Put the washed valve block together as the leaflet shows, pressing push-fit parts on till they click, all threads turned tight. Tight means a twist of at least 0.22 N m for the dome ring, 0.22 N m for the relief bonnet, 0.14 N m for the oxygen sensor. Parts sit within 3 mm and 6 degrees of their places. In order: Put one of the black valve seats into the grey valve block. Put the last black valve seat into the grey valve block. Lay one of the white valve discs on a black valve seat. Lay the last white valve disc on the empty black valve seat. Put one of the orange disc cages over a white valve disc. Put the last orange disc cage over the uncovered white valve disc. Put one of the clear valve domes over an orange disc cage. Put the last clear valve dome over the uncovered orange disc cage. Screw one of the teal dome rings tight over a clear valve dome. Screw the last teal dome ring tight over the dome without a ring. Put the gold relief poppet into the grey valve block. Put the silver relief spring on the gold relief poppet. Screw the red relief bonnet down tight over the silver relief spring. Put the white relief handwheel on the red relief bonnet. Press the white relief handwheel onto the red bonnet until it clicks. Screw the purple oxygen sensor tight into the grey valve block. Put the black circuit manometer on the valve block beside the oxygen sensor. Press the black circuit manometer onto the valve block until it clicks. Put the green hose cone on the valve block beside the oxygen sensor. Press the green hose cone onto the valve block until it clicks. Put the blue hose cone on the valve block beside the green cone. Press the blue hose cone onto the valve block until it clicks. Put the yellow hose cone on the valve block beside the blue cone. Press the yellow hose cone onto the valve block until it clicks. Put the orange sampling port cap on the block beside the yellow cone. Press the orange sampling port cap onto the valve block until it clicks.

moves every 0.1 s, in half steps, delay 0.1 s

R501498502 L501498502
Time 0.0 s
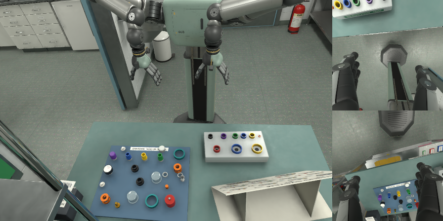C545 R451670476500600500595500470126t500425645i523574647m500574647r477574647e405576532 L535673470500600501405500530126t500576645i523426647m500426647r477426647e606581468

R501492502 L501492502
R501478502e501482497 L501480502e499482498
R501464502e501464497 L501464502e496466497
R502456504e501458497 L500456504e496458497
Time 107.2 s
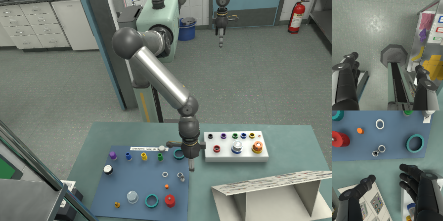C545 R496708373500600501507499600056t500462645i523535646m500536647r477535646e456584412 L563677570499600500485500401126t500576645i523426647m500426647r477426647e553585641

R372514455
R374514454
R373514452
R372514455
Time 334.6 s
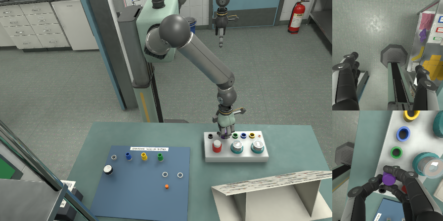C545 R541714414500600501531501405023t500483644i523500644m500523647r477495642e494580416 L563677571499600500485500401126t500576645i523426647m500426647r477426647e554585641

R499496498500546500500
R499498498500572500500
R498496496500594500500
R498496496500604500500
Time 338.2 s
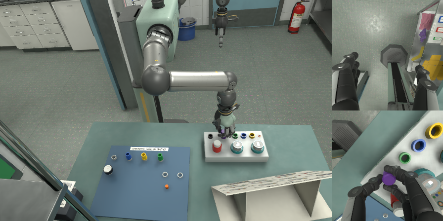C545 R540715415500600501570501428023t500483644i523501645m500523647r477494642e475615399 L563677571499600500485500401126t500576645i523426647m500426647r477426647e554585641

hold
Ri500502501m500481493
hold
R496498502
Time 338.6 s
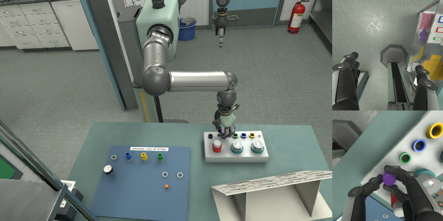C545 R540715415500600501570501429023t500483644i523502645m500523647r477494642e474615399 L563677570499600500485500401126t500576645i523426647m500426647r477426647e554585641

hold
R498498501t500517493i500500501m500479493r500499500
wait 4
R496498502
hold
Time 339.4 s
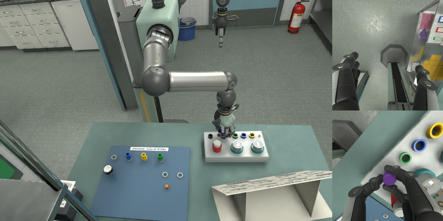C545 R540715415500600501570501428023t500484644i523502646m500524647r477494642e474615399 L563677570499600500485500401126t500576645i523426647m500426647r477426647e554585641

Rt500509497m500488497
Rt500501500m500499500
Rt500499500i500501500m500501500r500501500
hold
Rt500499500i500502500r500502500
Rt500499500i500502500m500500499r500502500
Rt500495499i500506500m500504499r500505500
Rt500489500i500515501m500508500r500515503
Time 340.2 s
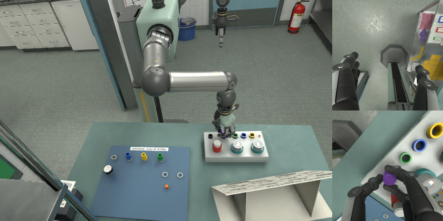C545 R540715415500600501570501428027t500482644i523503646m500526647r477495642e474615399 L563677570499600500485500401126t500576645i523426647m500426647r477426647e554585641

Rt500489500i500523500m500509500r500522504
Rt500493501i500527500m500505500r500523504
Rt500498501i500514500m500501500r500517502
Ri500503501m500498500r500510501
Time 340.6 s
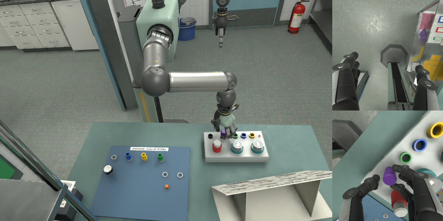C545 R540715415500600501570501428043t500473644i523519646m500534647r477511645e474615399 L563677570499600500485500401126t500576645i523426647m500426647r477426647e554585641

Rt500502500m500497500
Rt500502500i500497500m500496500
Ri500498500m500496500
hold
R500496500499496498500m500497500
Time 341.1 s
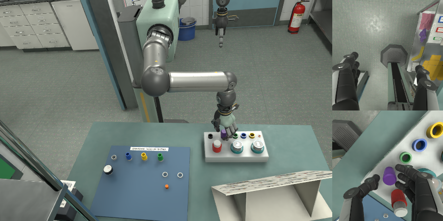C545 R540715415500600501570501428041t500473645i523526646m500531647r477524646e474615399 L563677570499600500485500401126t500576645i523426647m500426647r477426647e554585641

R505494497499486498500m500497500
R505494497499468498500m500497500
R502494499497450499500m500497500
R498496501498434501500
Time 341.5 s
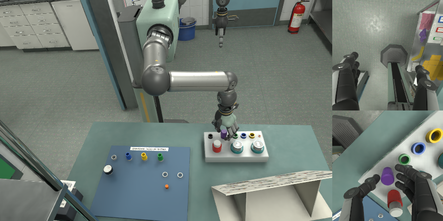C545 R541715414501600501578500437036t500473645i523525647m500527647r477524646e474614399 L563677570499600500485500401126t500576645i523426647m500426647r477426647e554585641

R496498502500418500500
R496498502499408498500
R498498501499406498500
R498498501497404499500
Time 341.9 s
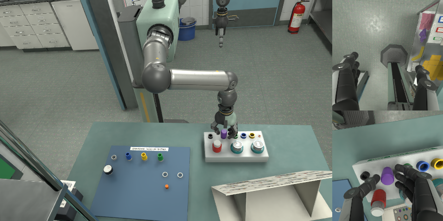C545 R541715414501600501600499491034t500473645i523525647m500525647r477524646e475612400 L563677570499600500485500401126t500576645i523426647m500426647r477426647e554585641

R497498504498404501500
R497496504498404501500
R497498504499404498500
R496498502499410498500
